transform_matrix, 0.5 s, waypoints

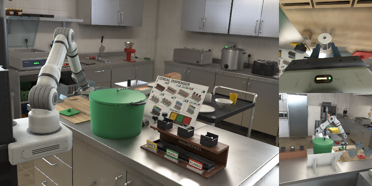R 550 381 75, 52 -9 -85, -13 97 -18, 38. Base. Camera -387 -1312 641, 60 76 -25, 79 -61 5
matrix: -0.842 -0.133 0.523 0.550 -0.209 0.974 -0.088 0.381 -0.498 -0.184 -0.847 0.075; gripper: 0.038
base: 0.000 0.000 0.000

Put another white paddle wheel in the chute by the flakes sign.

matrix: -0.850 -0.149 0.506 0.534 -0.196 0.980 -0.041 0.288 -0.489 -0.134 -0.862 0.225; gripper: 0.029
